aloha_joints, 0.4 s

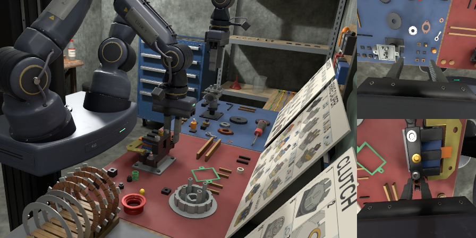R joints -79 63 -60 108 45 52 89, 368 23 62, 0 0 -100, -100 0 0, 16. L joints 14 4 5 103 -21 71 -2, 380 332 224, 0 0 -100, 0 -100 0, 60. Torso joints 531. Base. Camera 687 -714 411, -36 87 -34, 91 40 8
[0.238, 0.066, 0.093, 1.796, -0.370, 1.244, -0.028, 0.54, -1.374, 1.103, -1.039, 1.888, 0.785, 0.908, 1.552, 0.15, 0.531, 0.000, 0.000, 0.000]

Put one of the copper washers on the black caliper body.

[0.239, 0.067, 0.093, 1.795, -0.370, 1.245, -0.029, 0.54, -1.372, 1.106, -1.036, 1.887, 0.787, 0.907, 1.552, 0.19, 0.531, 0.000, 0.000, 0.000]
